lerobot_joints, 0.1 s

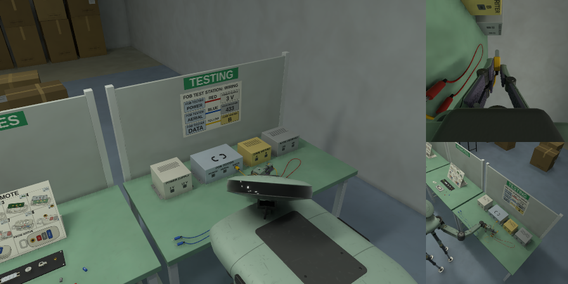R joints 77 93 -105 86 3 -81 16, 762 -562 900, 30 -95 -3, 0 -3 100, 12. Torso joints 572. Base. Camera -388 507 1966, 75 -44 -50, -52 -86 -2
{"j1.pos": 77.2, "j2.pos": 92.7, "j3.pos": -105.3, "j4.pos": 86.4, "j5.pos": 3.0, "j6.pos": -80.9, "j7.pos": 15.6, "grip.pos": 10, "t1.pos": 572.3, "forward.pos": 0.0, "left.pos": 0.0, "turn_left.pos": 0.0}

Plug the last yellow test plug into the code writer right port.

{"j1.pos": 77.2, "j2.pos": 92.7, "j3.pos": -105.3, "j4.pos": 86.3, "j5.pos": 2.9, "j6.pos": -80.8, "j7.pos": 15.6, "grip.pos": 0, "t1.pos": 572.3, "forward.pos": 16.4, "left.pos": -28.4, "turn_left.pos": -0.1}
